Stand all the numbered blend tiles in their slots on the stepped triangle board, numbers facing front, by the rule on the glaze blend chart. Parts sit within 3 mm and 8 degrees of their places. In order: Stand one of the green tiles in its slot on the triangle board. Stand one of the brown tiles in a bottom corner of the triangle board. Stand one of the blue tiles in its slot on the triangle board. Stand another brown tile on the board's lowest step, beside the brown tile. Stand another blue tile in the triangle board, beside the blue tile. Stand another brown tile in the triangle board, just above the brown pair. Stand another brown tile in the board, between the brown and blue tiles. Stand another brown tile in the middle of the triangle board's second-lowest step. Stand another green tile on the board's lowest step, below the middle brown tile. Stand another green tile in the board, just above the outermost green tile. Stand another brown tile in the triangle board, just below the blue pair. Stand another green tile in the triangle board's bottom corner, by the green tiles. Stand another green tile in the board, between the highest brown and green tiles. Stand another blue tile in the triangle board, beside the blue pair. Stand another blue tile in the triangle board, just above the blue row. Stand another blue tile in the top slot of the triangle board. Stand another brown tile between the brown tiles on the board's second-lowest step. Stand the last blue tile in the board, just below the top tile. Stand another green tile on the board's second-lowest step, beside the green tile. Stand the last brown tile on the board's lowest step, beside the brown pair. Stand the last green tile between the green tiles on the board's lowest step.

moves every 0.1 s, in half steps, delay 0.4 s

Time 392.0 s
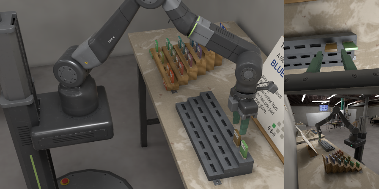C537 R570712490500600500519500402045e501604527

hold
R497498504
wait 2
R498510502
R498524502
R498536502
R498538502
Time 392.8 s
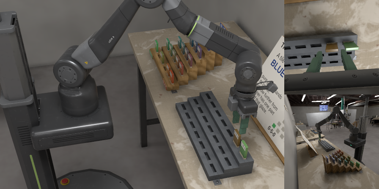C537 R570712490500600500519500402045e501603527

R498532502
R498522502
R498510502
hold
hold
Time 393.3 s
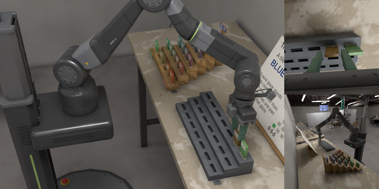C537 R570720490500600500519500402045e503606526

R498498502500500500460
R498498502500500500460
R498498502500500500460
hold
R498498502498500500490
R498498502498500500490
R498496502500500500490
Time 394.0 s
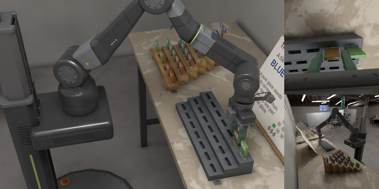C537 R570722490500600500519500402045e505608526

R498482500
R498464502
R496440509
R492426521
R481434547
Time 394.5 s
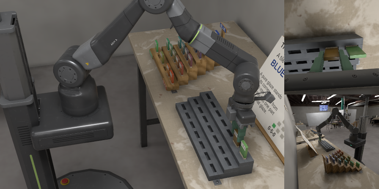C537 R570722491500600500519500402035e505608526

R467454577
R461476596
R460488602
R459494604
R457496604
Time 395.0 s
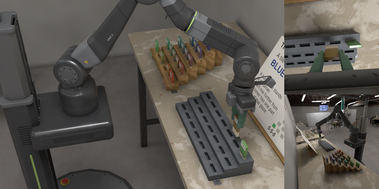C537 R569709493500600500519500402035e497600530

R457496604
R458496604
R458496604
R458496604
R460496602
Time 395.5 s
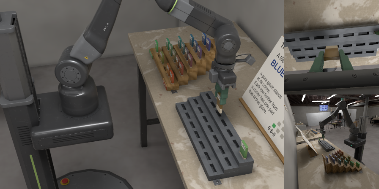C537 R558705522500600500519500402035e486591543

R458496602
R458496602
R458494604
R458496604
R458496602
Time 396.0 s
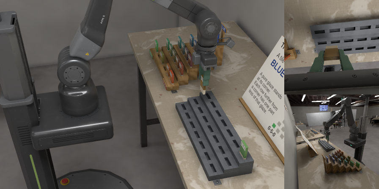C537 R548704547500600499519499402035e477585555

R460496602
R460496602
R460496602
R460496602
R460500602
